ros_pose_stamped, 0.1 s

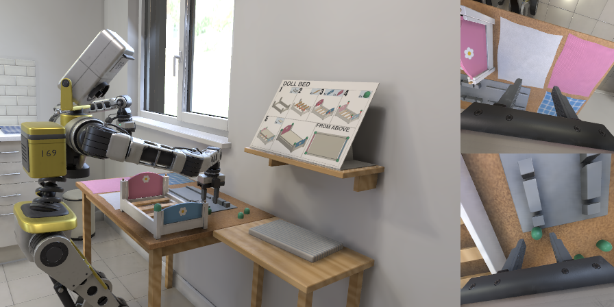R 555 -88 56, 0 5 -100, 100 1 0, 49. L 348 320 242, 9 0 -100, -1 100 0, 60. Base. Camera -316 -1362 547, 60 78 -18, 80 -60 6
right_pose: {position: {x: 0.5552, y: -0.0876, z: 0.0562}, orientation: {x: -0.705, y: -0.709, z: -0.019, w: 0.020}}
right_gripper: {position: 0.0487}
left_pose: {position: {x: 0.3478, y: 0.3202, z: 0.2415}, orientation: {x: -0.006, y: 0.999, z: -0.001, w: 0.044}}
left_gripper: {position: 0.0603}
base: {forward: 0.0000, left: 0.0000, turn_left: 0.000}

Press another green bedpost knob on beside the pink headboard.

right_pose: {position: {x: 0.5544, y: -0.0889, z: 0.0526}, orientation: {x: -0.704, y: -0.708, z: -0.042, w: 0.042}}
right_gripper: {position: 0.0470}
left_pose: {position: {x: 0.3478, y: 0.3201, z: 0.2416}, orientation: {x: -0.006, y: 0.999, z: -0.001, w: 0.044}}
base: {forward: 0.0002, left: 0.0000, turn_left: 0.000}
